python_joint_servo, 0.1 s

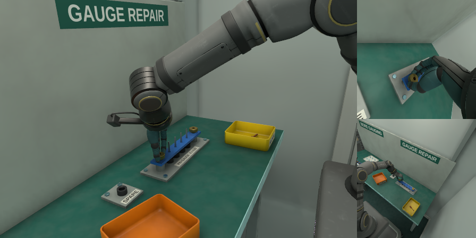R joints -42 37 -22 87 -27 61 105, 525 109 851, 0 0 -100, 40 -92 0, 19, tips 13 24 104, 20 55 105, 6 55 105. Torso joints 461. Base. Camera 199 552 1142, 48 -80 -35, -86 -51 -3
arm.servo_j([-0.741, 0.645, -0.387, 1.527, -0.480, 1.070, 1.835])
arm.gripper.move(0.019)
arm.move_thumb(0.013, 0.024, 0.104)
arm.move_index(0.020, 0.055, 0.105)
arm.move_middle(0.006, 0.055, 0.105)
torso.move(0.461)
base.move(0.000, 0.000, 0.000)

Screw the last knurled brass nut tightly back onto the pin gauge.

arm.servo_j([-0.684, 0.840, -0.410, 1.205, -0.284, 1.430, 2.073])
arm.gripper.move(0.001)
arm.move_thumb(0.018, 0.064, 0.082)
arm.move_index(0.017, 0.034, 0.096)
arm.move_middle(0.004, 0.035, 0.094)
